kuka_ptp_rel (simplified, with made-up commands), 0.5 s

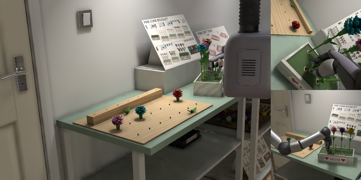R joints 133 130 79 80 -93 -80 -48, 211 -626 872, 2 0 -100, 100 -5 2, 6, tips 13 30 105, 20 48 106, 5 48 105, -8 35 50. Torso joints 720. Base. Camera 40 1216 1311, 31 -91 -27, -95 -31 -5

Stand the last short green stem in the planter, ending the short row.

PTP_REL {A1 -0.01, A2 0.08, A3 -0.13, A4 -0.04, A5 0.04, A6 0.15, A7 -0.11}
GRIP(0.0)
SET_thumb({thumb_x -0.8, thumb_y -3.4, thumb_z 1.6})
SET_index({index_x 0.6, index_y 2.0, index_z 1.4})
SET_middle({middle_x 0.2, middle_y 0.9, middle_z 0.8})
